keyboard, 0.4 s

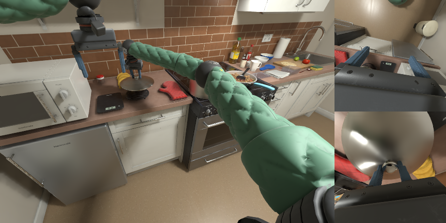R -216 394 910, 2 97 26, -100 0 6, 40. L -211 175 447, 0 100 0, -93 0 -36, 110. Camera 1455, 0 61 79, 100 0 0

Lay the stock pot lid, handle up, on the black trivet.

R> a1 f58 x10
